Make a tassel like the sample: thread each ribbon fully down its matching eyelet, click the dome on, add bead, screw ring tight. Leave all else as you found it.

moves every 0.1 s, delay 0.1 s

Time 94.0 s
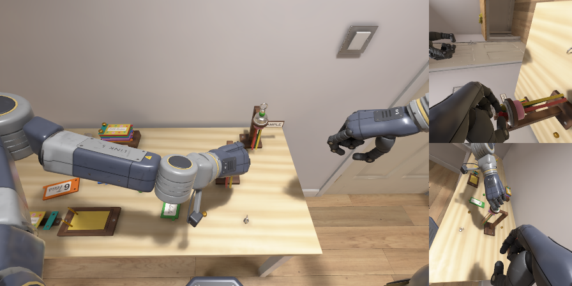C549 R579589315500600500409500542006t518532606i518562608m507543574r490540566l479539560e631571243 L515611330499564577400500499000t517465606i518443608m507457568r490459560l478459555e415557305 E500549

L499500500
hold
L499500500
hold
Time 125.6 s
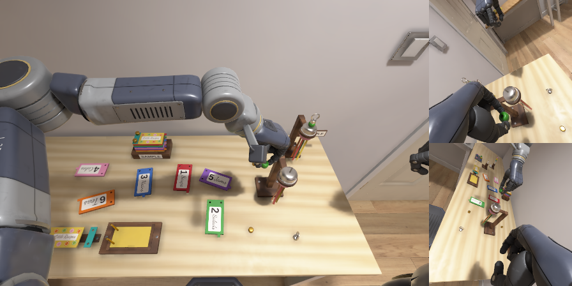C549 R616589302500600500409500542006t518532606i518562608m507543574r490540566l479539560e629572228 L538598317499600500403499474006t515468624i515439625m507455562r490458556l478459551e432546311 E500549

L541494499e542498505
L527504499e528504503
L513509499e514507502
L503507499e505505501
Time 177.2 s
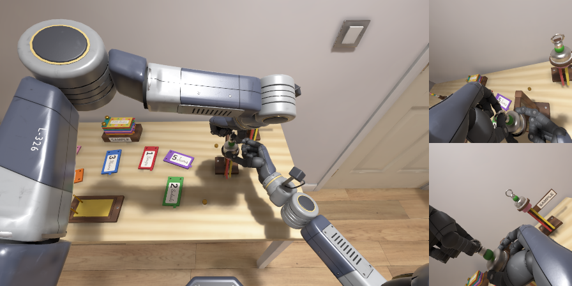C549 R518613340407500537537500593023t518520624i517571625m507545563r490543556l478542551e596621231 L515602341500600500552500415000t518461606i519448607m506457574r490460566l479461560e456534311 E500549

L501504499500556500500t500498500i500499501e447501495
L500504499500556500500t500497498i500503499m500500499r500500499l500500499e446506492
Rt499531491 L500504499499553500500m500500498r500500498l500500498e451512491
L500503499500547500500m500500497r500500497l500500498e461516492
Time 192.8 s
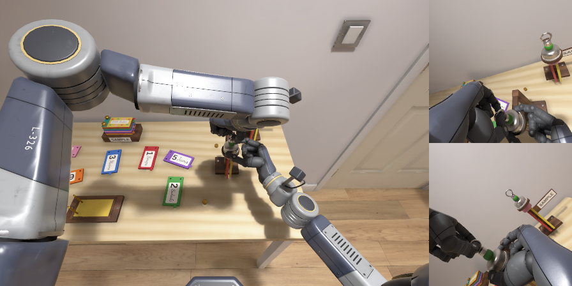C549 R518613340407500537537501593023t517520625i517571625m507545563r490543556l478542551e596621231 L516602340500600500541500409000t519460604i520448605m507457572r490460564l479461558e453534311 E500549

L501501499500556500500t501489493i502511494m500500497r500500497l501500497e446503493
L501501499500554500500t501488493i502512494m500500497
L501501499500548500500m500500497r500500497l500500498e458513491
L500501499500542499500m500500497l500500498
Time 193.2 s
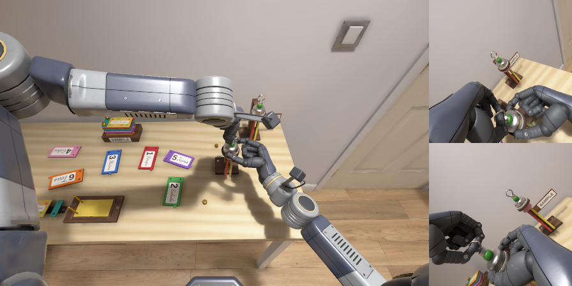C549 R518613340407500537537501593023t516520625i517571625m507545563r490543556l478542551e596621231 L516602341499600500460500408000t518460605i520449606m507457569r490460560l479461555e430536308 E500549

L501502499499540499500t501487492m500500497r500499497l500499498
L500502499499539500500i503512493m500500497e484526499
L500502499500538500500l500499499
L501501499500538500500m500499498r499499499l500499499e499543505
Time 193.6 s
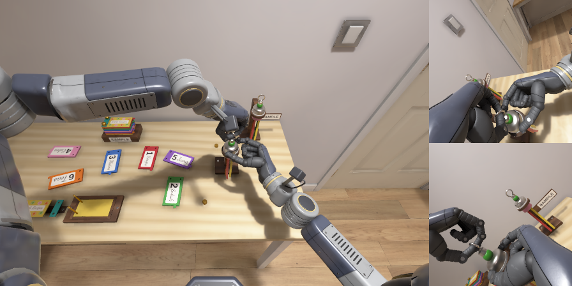C549 R518613340407500537537501593023t516520625i517571625m507545563r490543556l478542551e597621231 L516602341500600500415500448000t518460605i519450606m507457565r490460558l479460552e419544306 E500549

L500501499500540500500i503513492e511556508
L500501500499544500500t501488493i502511493m500499499r500499499l500499499e526559509
L500502499499547501500t501489494i502509494r500499500
L500502498500549501500t500496497i500502498m500500502r500500502l501501503
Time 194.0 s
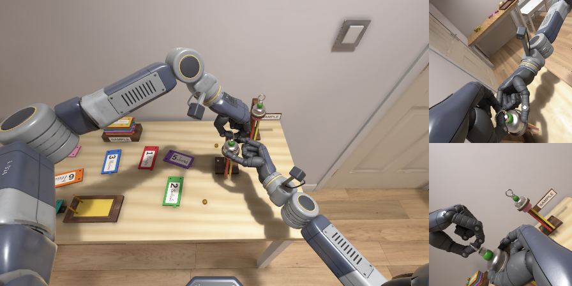C549 R518613340407500537537501593023t516520625i517571625m507545563r490543556l478542551e597621231 L517602341500600500400500509000t518460605i520450606m507456563r490459557l478459551e424566309 E500549

L500502498500548501500t499504500i499493501m499501509r500501505l500501504
L500502498500544500500t499507501i498490502m499501507r500503506l500501505
L500501498500538500500m500500504r500501507l500501503
L500501498500531501500t498506502i499492503m500500502l500500502
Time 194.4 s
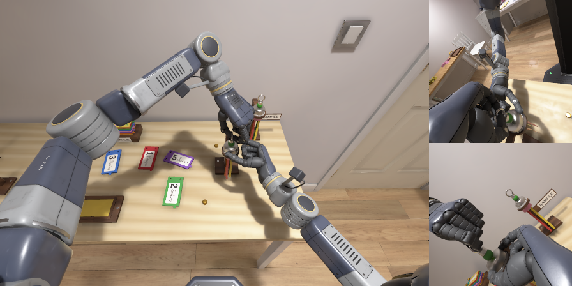C549 R518613340407500537537501593023t516520625i517571625m507545563r490543556l478542551e596621231 L517603340501600500429501571000t519462605i519445606m506457570r490461562l478460556e442567313 E500549

L500500499500521501500t498505502m500500502l500500502
L500500500i500499500m500500502
Lt497504503i500501500m500500502
Lm500500502l501500501
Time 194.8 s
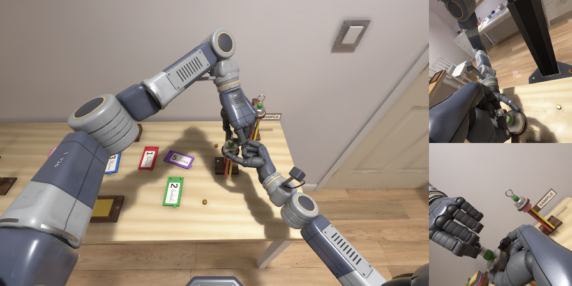C549 R518613340407500537537501593023t517520625i517572625m507545563r490543556l478542551e596621231 L517603340501600500449501586003t519465605i518439608m506457573r490460566l478460558e453565314 E500549

Lt497504503
L500500501500494501500t497505503e493497499
L500498501500483501500t496505503l500501501
L499495502501469501500
L499492502501458500500t497503501
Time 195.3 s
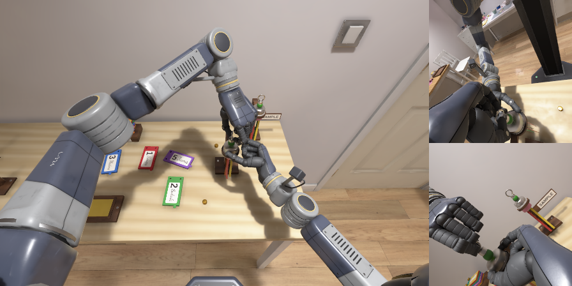C549 R518613340407500537537501593023t517520625i517572625m507545563r490543556l478542551e596621232 L517602340500600500440500580004t518467607i518439608m506457574r490460566l479461559e449564314 E500549

L498489500500451500500t500499499e451505490
L498491499500447500500t502497498e453500488
L498493499500448499500e460494488
L499495499500452499500t502498499e470488490
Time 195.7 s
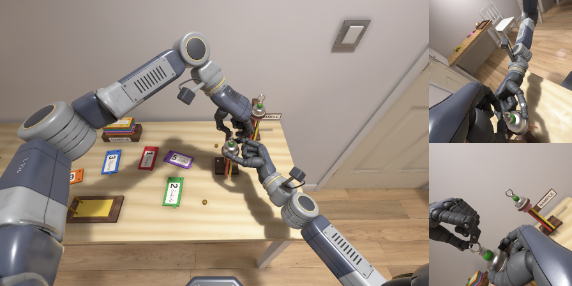C549 R518613340407500537537501593023t516520625i517571625m507545563r490543556l478542551e596621231 L517599341499600500402499520006t516469607i518439608m506457574r490460566l479461560e429567310 E500549

L499497499500456499500e480481493
L499499499500457499500e491483496
L499499498499456500500
L500499498500455500500
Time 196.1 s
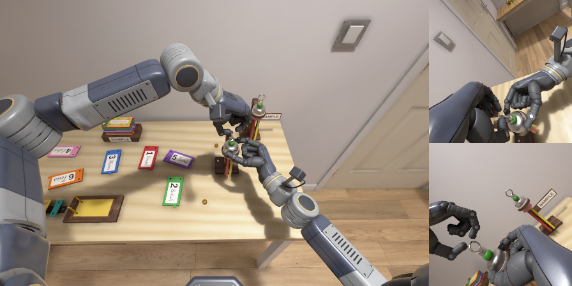C549 R518613340407500537537501593023t516520625i517571625m507545563r490543556l478542551e596621231 L516597341499600500412500452004t518467607i518439608m506457574r490460566l479461560e419560307 E500549

L500500499500454499500
L500500499500453499500
L499499499500449500500e542485512
L499499498500445500500e550486511
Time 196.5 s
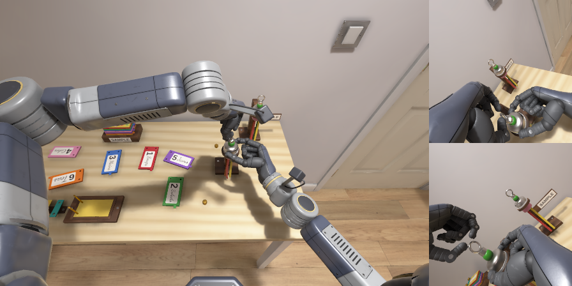C549 R518613340407500537537501593023t516520625i517571625m507545563r490543556l478542551e596621231 L516598340500600500464500407004t518467607i518439608m506457574r490460566l479461560e427553310 E500549

L500500498500446500500
L500500498499449501500e552481502
L499501497499452501500e547468496
L500500498500456500500t500499500i500503500e542469492
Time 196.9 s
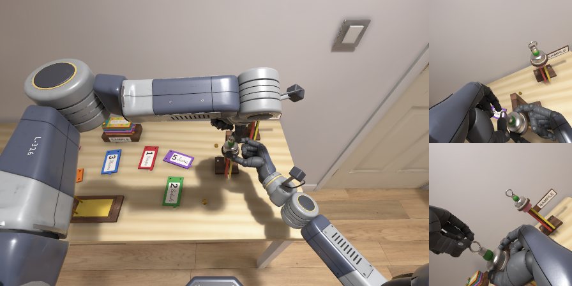C549 R518613340407500537537501593023t516520625i517571625m507545563r490543556l478542551e596621231 L516597340500600500542500409004t518467607i518439608m506457574r490460566l479461560e449545313 E500549

L500503498500464500500t500496500i501506500e534481492
L499506499500473500500
L499508499500493500500t500497500i501506500
L499510499500515500500t500498500i500500499e490498501
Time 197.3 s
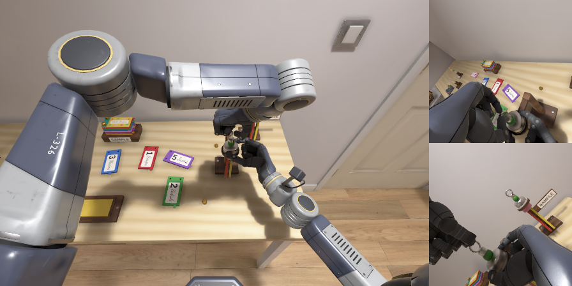C549 R517613340407500537537501593023t516520625i517571625m507545563r490543556l478542551e596621231 L516599340500600500584500446000t518464607i519444609m506457574r490460566l479461560e463538311 E500549

L499508500500533500500t500502499i500502498e476492501
L499505500500545500500t500496497i501507496m500500498r500499498l500499498e464491500
L500503501500551500500t501490494i502512494m500500497r500500497l501500497e455492498
L501502500499555500500t502486492i503514492m500500497r500500497l501500497
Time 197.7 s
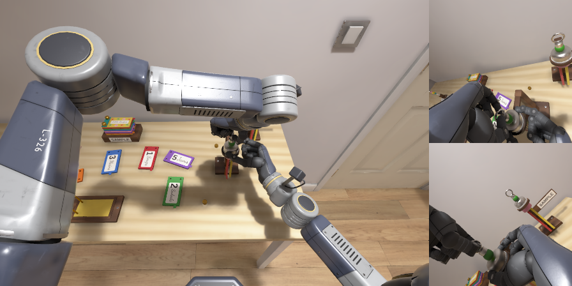C549 R518613340407500537537501593023t516520625i517572625m507545563r490543556l478542551e596621231 L516602340500600500553501415000t518463606i519447606m506457574r490460566l478461559e454535311 E500549

L501501499499556500500m500500497r500500497l501499497e446501493
L501501499500555499500i502512494m500500497r500500497l501500497
L501501499500550499500m500500497r500500497l500500498e456513491
L500501499500543500500t501488493m500500497r500500497l500500498
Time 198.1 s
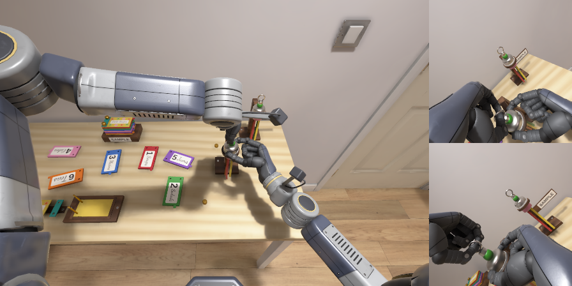C549 R518613340407500537537501593023t516520625i517571625m507545563r490543556l478542551e597621231 L516602341500600500472500404000t518460605i520450606m506457569r490460562l479460555e431536308 E500549

L501501499500539500500t501487493i502512493m500500497r500499497l500500498
L501502499499538500500i503513492m500500497l500499498
L500502499499538500500t502486492m500500497r500499498
L500501499499538499500m500499498l500499499
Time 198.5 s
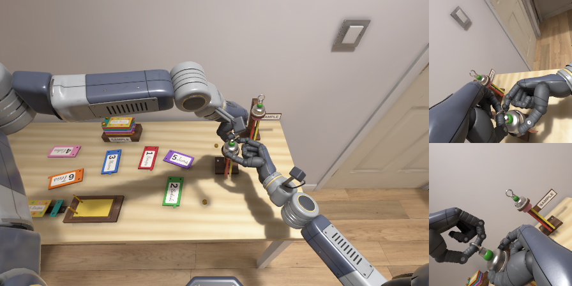C549 R518613340407500537537501593023t516520625i517571625m507545563r490543556l478542551e597621231 L517602341499600500421500439000t518460605i520450606m506456566r490459558l479460553e420544306 E500549

L500501500500540500500m500499498r499499499l500499499e507552506
L500501500500544500500m500499499e522556509
L500502499499546500500i503511492e534542510
L500502498500548501500t501493495i501505496m500500502r500500502l500500501
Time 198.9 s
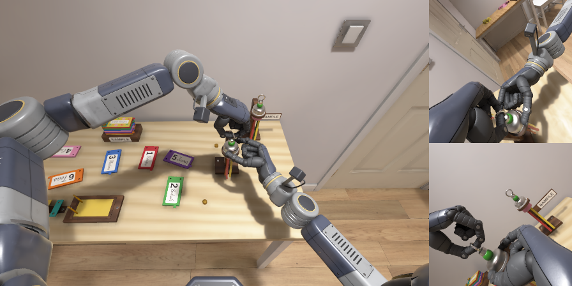C549 R518613340407500537537501593023t516520625i517571625m507545563r490543556l478542551e597621231 L517602341500600500400500497000t518460606i520450607m507455563r490459557l478459551e423564308 E500549

L500502498500548501500t500501499i499495500m500501508r500501504l500501503
L500501498500545501500t500506501i499490501m500501506r500501507l501502507
L500501498500540500500t499506502r500501506
L500500498500533500500t498506502i498492503m500500502r500500504e536486504
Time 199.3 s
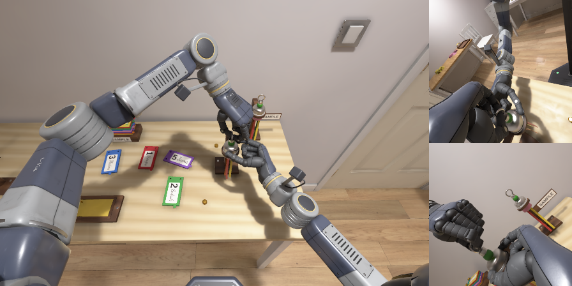C549 R518613340407500537537501593023t516520625i517571625m507545563r490543556l478542551e597621231 L517602340500600500422500563000t519461605i519447606m507456569r490460561l478460555e441568313 E500549

L500499499500519501500t498506502i499494502m500500502r500500502l500500502
L499497501501496501500t498505502i500499501m500500502r500500502
L499495501501476501500t497504502i500501500m500500502r500500501
L498492501500461501500t497503501m500500502
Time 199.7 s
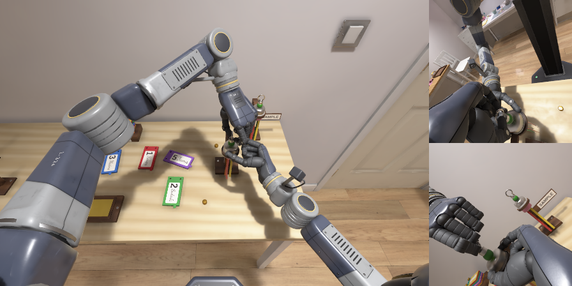C549 R518613340407500537537501593023t516520625i517571625m507545563r490543556l478542551e596621231 L517602340501600500441500580004t519467606i518438608m507456571r490460566l479461559e449565314 E500549

L498490500500452500500t498501500m500500502e453504492
L498491500500448500500t500499500
L498493500500447500500t501498499
L499495499500450499500t501497499e467490489
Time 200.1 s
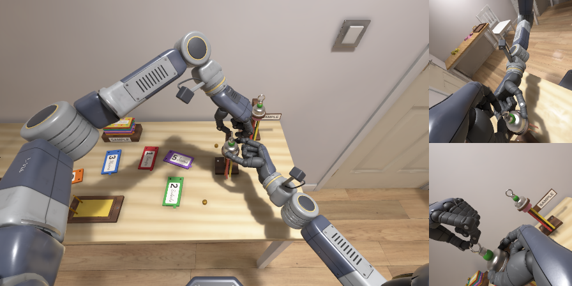C549 R518613340407500537537501593023t516520625i517571625m507545563r490543556l478542551e596621231 L517599341499600500403499524006t516469607i518440608m507457573r490460566l478461559e430567311 E500549

L499496499500453499500e477483492
L499498498500455500500
L499499498500456500500
L499500499500456499500
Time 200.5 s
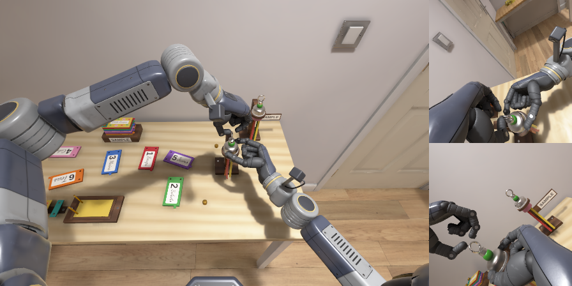C549 R518613340407500537537501593023t516520625i517571625m507545563r490543556l478542551e596621231 L516598341499600500412499453003t517466606i518440608m507457573r490460566l478461559e420561307 E500549

L500500499500455499500
L500499499500453500500
L500499499500449500500
L499500498500445500500e550487511
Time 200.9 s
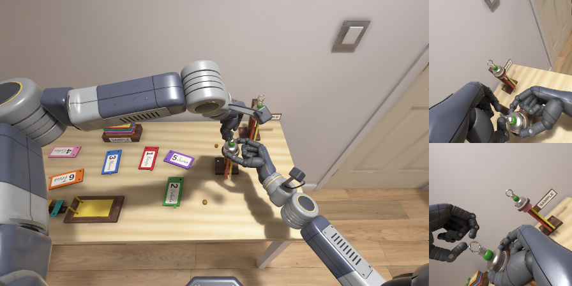C549 R518613340407500537537501593023t516520625i517571625m507545563r490543556l478542551e596621231 L516598340500600500462500408003t517466606i518440608m507457573r490460566l478461559e427553310 E500549

Re501501501 L499500498500445500500
L500501498499448500500e552483503
L500505497499452501500e548475498
L500508497500456501500i500502500e543475494
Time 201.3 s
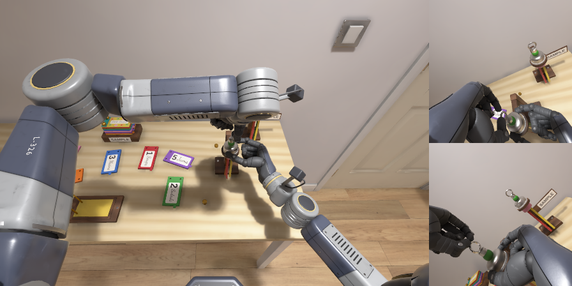C549 R518613340407500537537501593023t516520625i517571625m507545563r490543556l478542551e596621231 L516598340501600500541500409003t517466606i518440608m507457573r490460566l478461559e448546313 E500549

L499509498500463500500t501497500i501505500e535481493
L499509499500471500500i501505500e526488493
L499506499500482500500t500497500i500506500e517493495
Lt500498500i500501499e507500499
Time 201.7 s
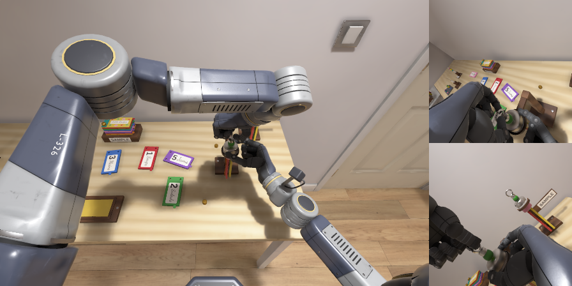C549 R518613340407500537537501593023t516520625i517571625m507545563r490543556l478542551e596621231 L516602340500600500584500446000t518464606i519443608m507457574r490460566l478461559e464538311 E500549

Lt500498500i500500499
Lt500498500
L499500499t500496500
Lt500496500
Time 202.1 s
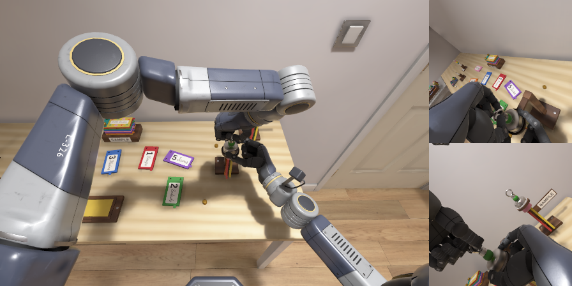C549 R518613340407500537537501593023t516520625i517571625m507545563r490543556l478542551e596621231 L516602340500600500587500451000t518462606i519444608m507456574r490460566l478461559e465538310 E500549

Lt500497498i501505498
L498501500t501492494i502511494m500500497r500500497l500500498
Lt502488491i503514491l501500497
Lm500500497r500500497
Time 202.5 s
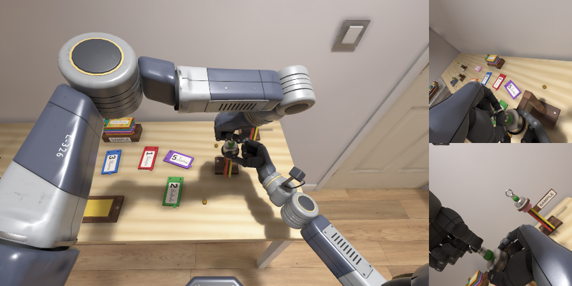C549 R518613340407500537537501593023t516520625i517571625m507545563r490543556l478542551e596621231 L516602340500600500587500451000t518458605i519446608m507457573r490460565l478461559e465538311 E500549

Lt502489493i503512492m500500497r500500497l501499497
Lt501494497i502508495m500500497
Lm500500497r500500497l500500498
Lt501493496i502510494m500500497r500499497l500500498
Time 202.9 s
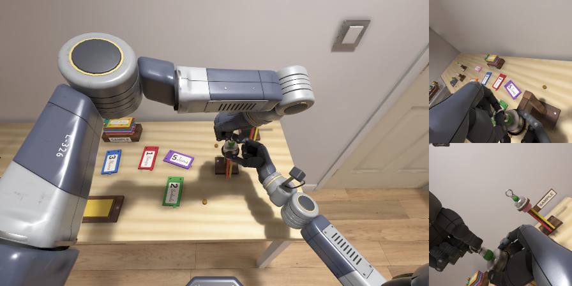C549 R518613340407500537537501593023t516520625i517571625m507545563r490543556l478542551e596621231 L516603340500600500587500451000t518458605i519446608m507456569r490460561l479460555e465538311 E500549

L500500500t501492495i501511493m500500497l500500498
Lt501491494i501512492m500500497r500499497l500499498
Lt502490493l500499498
Lm500499498r500499498
